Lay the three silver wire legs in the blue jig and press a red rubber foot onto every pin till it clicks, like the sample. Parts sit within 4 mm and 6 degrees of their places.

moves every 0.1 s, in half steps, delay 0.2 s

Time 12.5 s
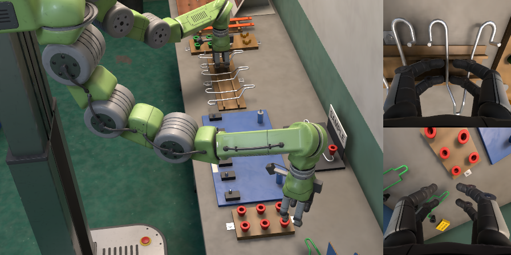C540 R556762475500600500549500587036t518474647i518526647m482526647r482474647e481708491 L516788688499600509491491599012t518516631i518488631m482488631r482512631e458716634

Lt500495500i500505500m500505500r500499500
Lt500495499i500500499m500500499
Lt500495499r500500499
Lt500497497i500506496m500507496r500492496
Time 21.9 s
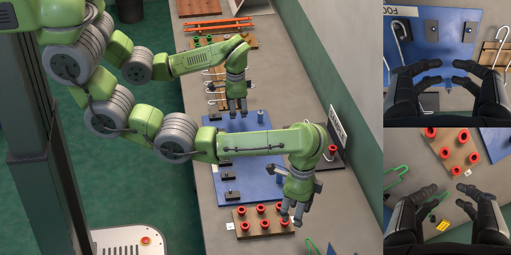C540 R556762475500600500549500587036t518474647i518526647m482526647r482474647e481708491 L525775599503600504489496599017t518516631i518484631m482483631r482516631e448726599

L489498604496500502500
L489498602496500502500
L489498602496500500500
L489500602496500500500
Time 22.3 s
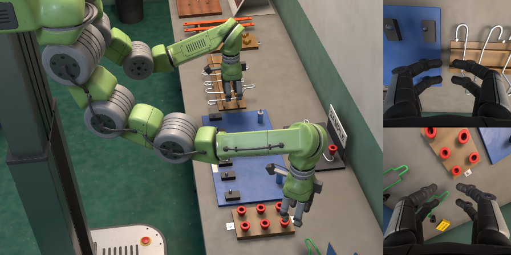C540 R556762475500600500549500587036t518474647i518526647m482526647r482474647e481708491 L523775621502600500489501599017t518516631i518484631m482483631r482516631e447725606

L489498604496500500500
L489498604496500500500
L487498600496500500500
L489500590496502500500
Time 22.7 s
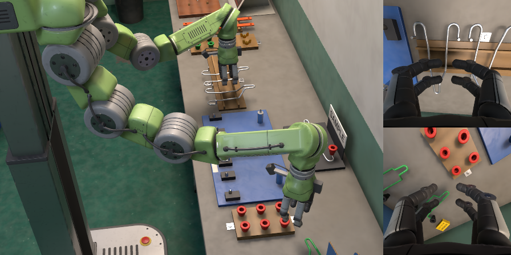C540 R556762475500600500549500587036t518474647i518526647m482526647r482474647e481708491 L521775647502600495490505599017t518516631i518484631m482483631r482516631e452722618

L490502578496502500500
L492508562
L493514544
L497512522
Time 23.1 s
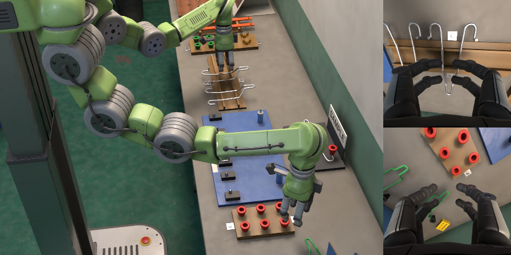C540 R556762475500600500549500587036t518474647i518526647m482526647r482474647e481708491 L519775664501600491491509599017t518516631i518484631m482483631r482516631e455718626

L498506506
hold
hold
hold
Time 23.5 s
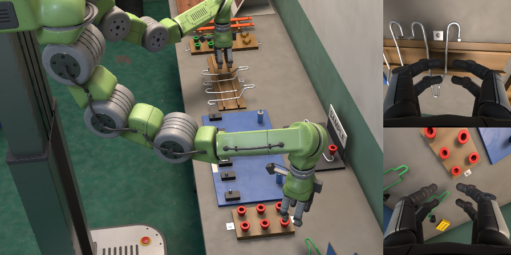C540 R556762475500600500549500587036t518474647i518526647m482526647r482474647e481708491 L519778671501600491490509599017t518516631i518484631m482483631r482516631e456717630

hold
hold
L498500498
L498500496
L498498496
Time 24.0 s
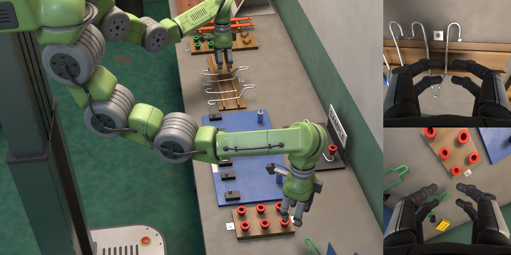C540 R556762475500600500549500587036t518474647i518526647m482526647r482474647e481708491 L519778671501600491490509599017t518516631i518484631m482483631r482516631e456717630

hold
hold
hold
L498514496
L496530494
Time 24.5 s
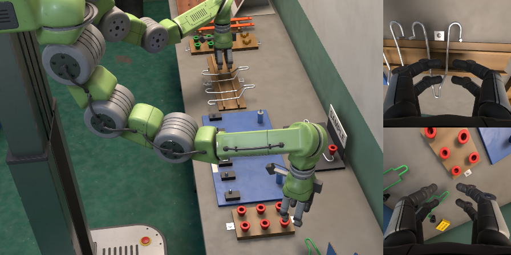C540 R556762475500600500549500587036t518474647i518526647m482526647r482474647e481708491 L519778670501600491490509599017t518516631i518484631m482483631r482516631e456717630

L496532492
L498526494
L498520496
L498514498t500496500i500503500m500503500r500497500
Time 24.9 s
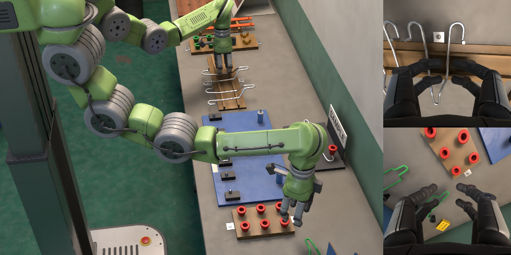C540 R556762475500600500549500587036t518474647i518526647m482526647r482474647e481708491 L518784669501600491491509599017t518516631i518484631m482483631r482516631e456719629

L496508498t500494500i500505500m500505500r500494500
L496504500i500505500m500505500
L498500500t500496500i500505500m500505500r500494500
Lt500497500i500505500m500505500r500494500
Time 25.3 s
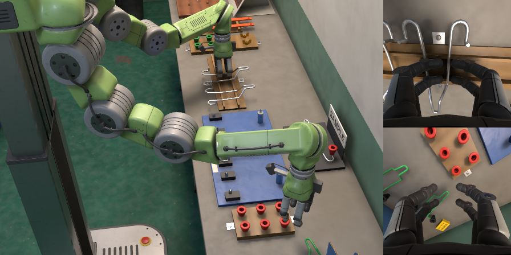C540 R556762475500600500549500587036t518474647i518526647m482526647r482474647e481708491 L518787669501600491490509599011t518513631i518486631m482485631r482514631e455719629

Lt500497500i500505500m500505500r500494500
Lt500496500i500505500m500505500
Lt500496500i500505500m500500499r500499499
Lt500496497i500507496m500508495r500492495
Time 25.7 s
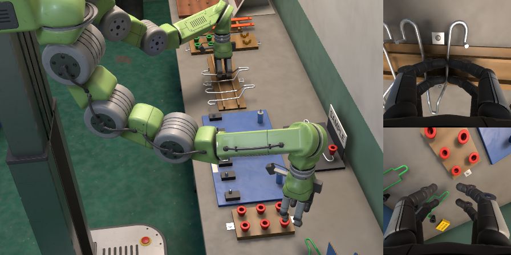C540 R556762475500600500549500587036t518474647i518526647m482526647r482474647e481708491 L518787669501600491490509599000t518508631i518492631m482491632r482507632e455719629

Lt500488490i500519485m500520485r500480484
Lt500481482i500529472m500529475r500471474
Lt500479481i500531470m500531473r500469471
hold
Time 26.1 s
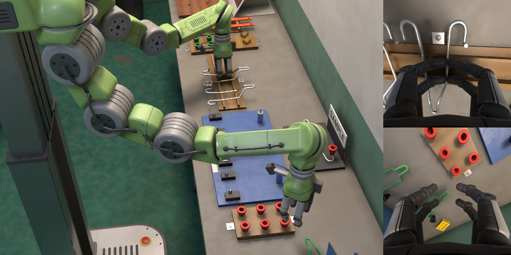C540 R556762475500600500549500587036t518474647i518526647m482526647r482474647e481708491 L518787669501600491491509599000t518507631i518492632m482492631r482507631e455719629

L498486498
L498462498t501480481
L499444480i500531470
L502436450
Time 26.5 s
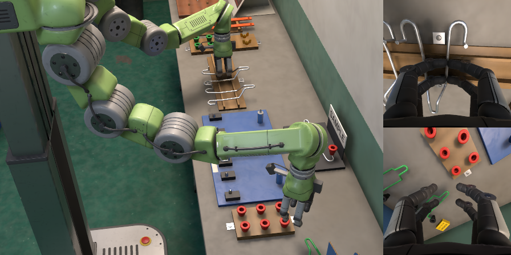C540 R556762475500600500549500587036t518474647i518526647m482526647r482474647e481708491 L518785669501600491490509599000t517507631i518492631m482491631r482507631e455719629

L506446422
L509466402
L509484392
L509494392
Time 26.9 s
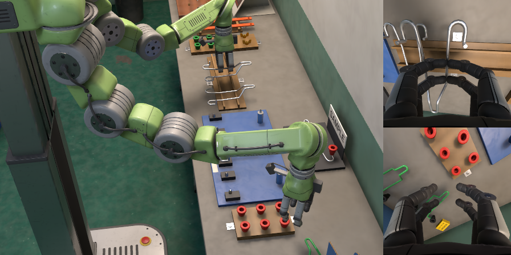C540 R556762475500600500549500587036t518474647i518526647m482526647r482474647e481708491 L519774656502600492490508599000t518507631i518492631m482491631r482507631e453720623

L509498394496500500500
L509500394
L509500394
L509498394
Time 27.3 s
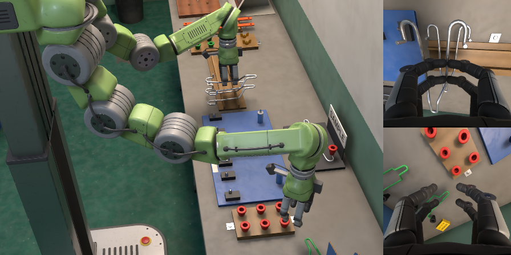C540 R556762475500600500549500587036t518474647i518526647m482526647r482474647e481708491 L522773630501600491490509599000t518507631i518492631m482491631r482507631e449724611

L509498394
L507498394
L507500394496500500500
L509498396
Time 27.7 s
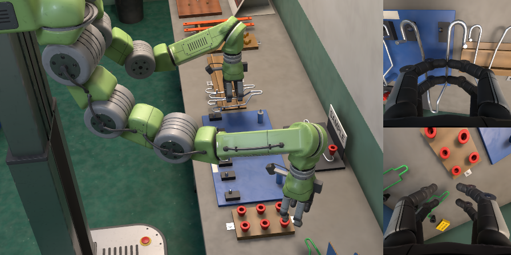C540 R556762475500600500549500587036t518474647i518526647m482526647r482474647e481708491 L524773609501600491490509599000t518507631i518492631m482491631r482507631e448725605

L509498396
L509498396i500531469r500469473
L509498396
L509498396
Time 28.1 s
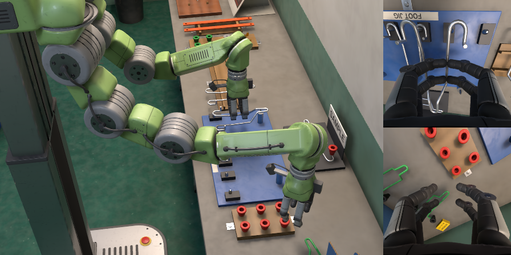C540 R556762475500600500549500587036t518474647i518526647m482526647r482474647e481708491 L526773585501600490490510599000t518507631i518492631m482491631r482507631e450725598

L507496396496500498500
L507498396
L509498396
L509496398
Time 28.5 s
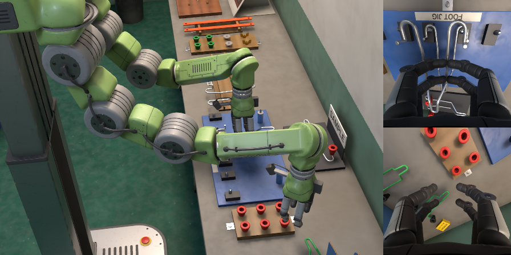C540 R556762475500600500549500587036t518474647i518526647m482526647r482474647e481708491 L528773562501599489490511599000t518507631i518492631m482491631r482507631e454724590

L507498408
L506504422496500500500
L504512442
L503524460
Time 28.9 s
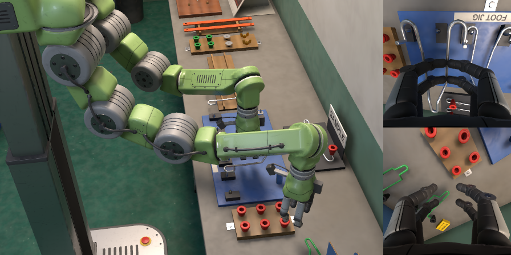C540 R556762475500600500549500587036t518474647i518526647m482526647r482474647e481708491 L530773540501599489490511599000t518507631i518492631m482491631r482507631e460720581

L501526478
L500516494
L500506502i500531468
hold
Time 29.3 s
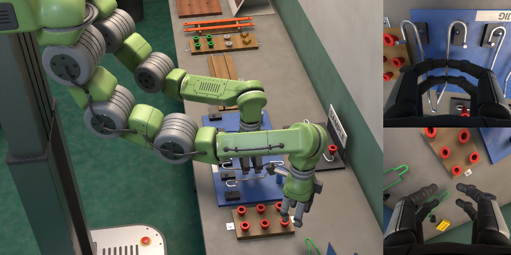C540 R556762475500600500549500587036t518474647i518526647m482526647r482474647e481708491 L531779531501599488490512599000t518507631i518492631m482491631r482507631e462717576

hold
hold
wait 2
L498496504
hold
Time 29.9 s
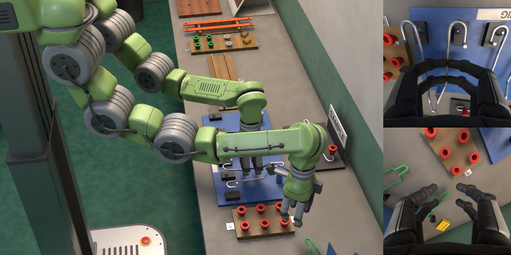C540 R556762475500600500549500587036t518474647i518526647m482526647r482474647e481708491 L531779531501599488490512599000t518507631i518492631m482491631r482507631e462718576

hold
L496498502
hold
L498500502
L498514502500502496500
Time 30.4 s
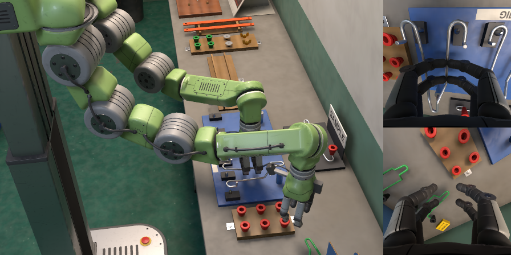C540 R556762475500600500549500587036t518474647i518526647m482526647r482474647e481708491 L531779532501599488490512599000t518507631i518492631m482491631r482507631e462718576

L498528502498502494500i500531467m500530474
L496528502
L498520502
L498518502500500498500
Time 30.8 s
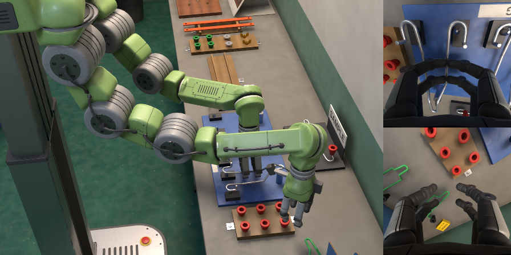C540 R556762475500600500549500587036t518474647i518526647m482526647r482474647e481708491 L531783532503599487491513599000t518507631i518492631m482491631r482507631e461719576

L498516502t501484487i500526476m500525482r500475481
L498510502t500494496i500511493m500510495r500490495
L498502502t500501500i500500501m500500501r500500501
Lt500502500i500499500m500499500r500501500
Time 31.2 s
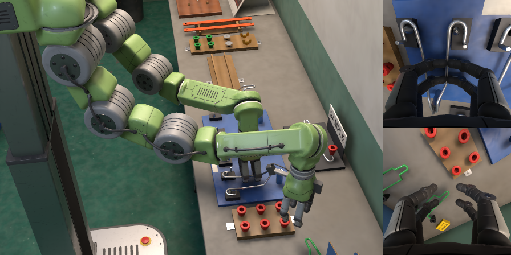C540 R556762475500600500549500587036t518474647i518526647m482526647r482474647e481708491 L531787532504599487491513599000t519507631i518492631m482492631r482507631e461720576

Lt500502500i500498500m500498500r500502500
Lt500503500i500497500m500497500r500503500
L498498502t500505500i500493500m500494500r500507500
L498476504t500507499i500493499m500491499r500509499
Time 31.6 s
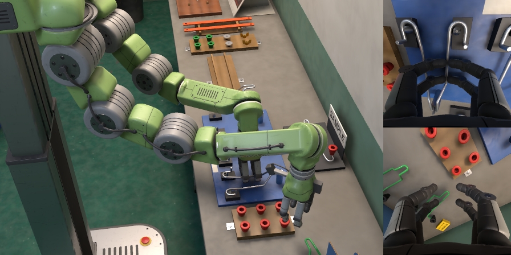C540 R556762475500600500549500587036t518474647i518526647m482526647r482474647e481708491 L531787532504599487491513599002t518509631i518491632m482490631r482508632e461720577

L496452512m500495499r500506499
L493442544
L490448576502500500500i500499500m500501500
L489466596506500502500m500501500
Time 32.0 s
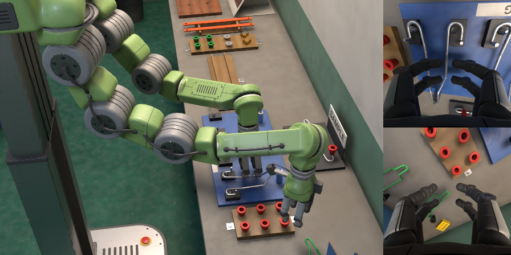C540 R556762475500600500549500587036t518474647i518526647m482526647r482474647e481708491 L531781534504599487491513599016t518516630i518484631m482483631r482516631e460720577

L487486606510500504500
L487496610510500504500
L489498610510500504500
L489500610508500502500
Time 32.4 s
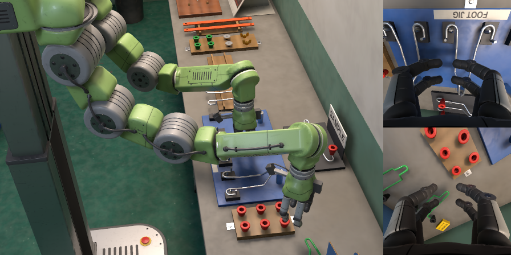C540 R556762475500600500549500587036t518474647i518526647m482526647r482474647e481708491 L529775555503600491491509599017t518517630i518484631m482484631r482516631e455723585

L487500608508500502500
L487500610508498502500
L487500610510500502500
L489500610510500502500
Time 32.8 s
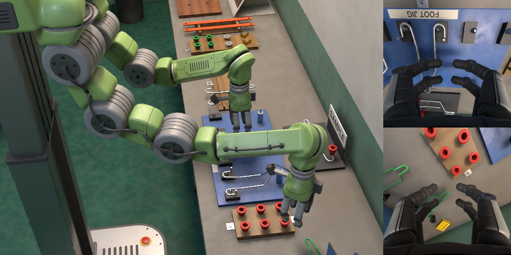C540 R556762475500600500549500587036t518474647i518526647m482526647r482474647e481708491 L527775582502600497491503600017t518516630i518484631m482484631r482516631e450726595

L489500610508500504500
L487500608508500504500
L487500606510500502500
L489500598510500502500
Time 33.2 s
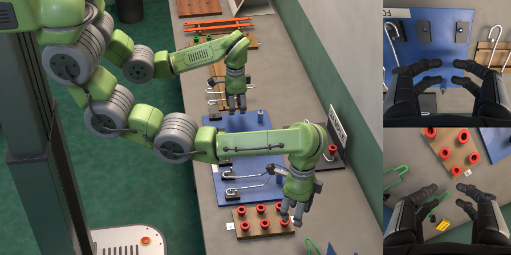C540 R556762475500600500549500587036t518474647i518526647m482526647r482474647e481708491 L525775603500600502491498600017t518516630i518484631m482484631r482516631e449726600

L491502586508498502500
L492508570506500500500
L494514550504500500500
L497512526
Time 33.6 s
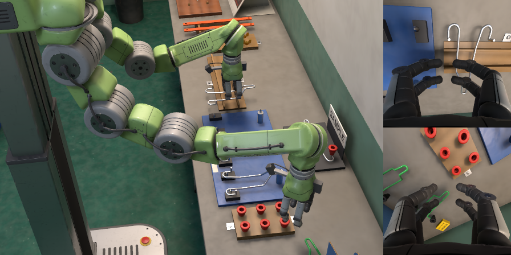C540 R556762475500600500549500587036t518474647i518526647m482526647r482474647e481708491 L523776625499600508491492599017t518516630i518484631m482484631r482516631e448725606

L498508508
hold
hold
hold
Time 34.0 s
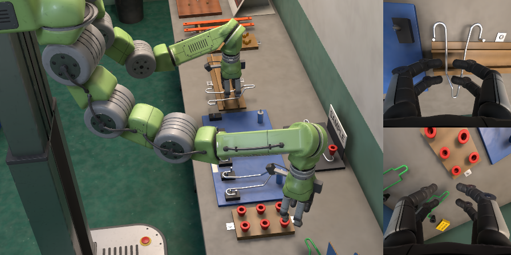C540 R556762475500600500549500587036t518474647i518526647m482526647r482474647e481708491 L522778629499600509490491599017t518516630i518484631m482484631r482516631e448726607

hold
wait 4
L498516500
L496532500
L496534500
